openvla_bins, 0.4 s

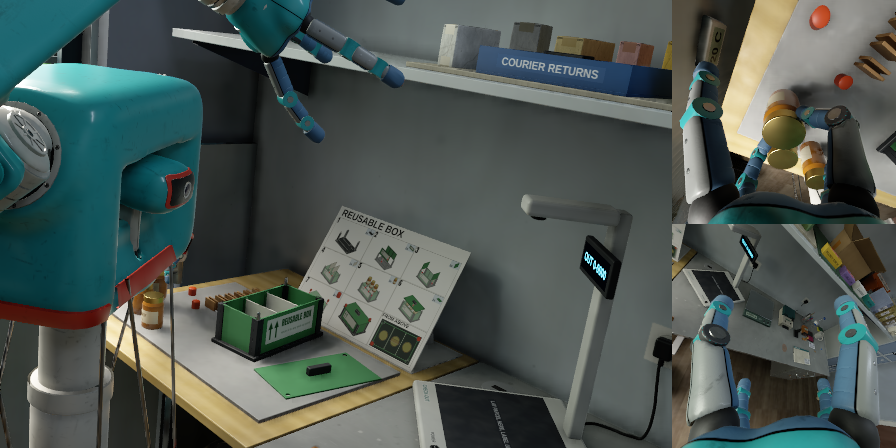R 17 -148 696, 75 40 52, 41 32 -85, 126, tips 0 -73 123, 72 0 123, 0 72 123, -72 0 123. L -433 112 1839, -13 96 25, 88 -1 48, 39, tips 0 26 123, 84 0 118, 0 -26 123, -85 0 117. Base. Camera 730, 12 -96 -26

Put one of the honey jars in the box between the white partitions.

128 128 128 128 128 128 255 128 128 128 128 128 128 128 128 128 128 128 128 138 70 111 128 129 128 48 128 128 128 124 128 130 128 128 128 133 128 130 128 128 128
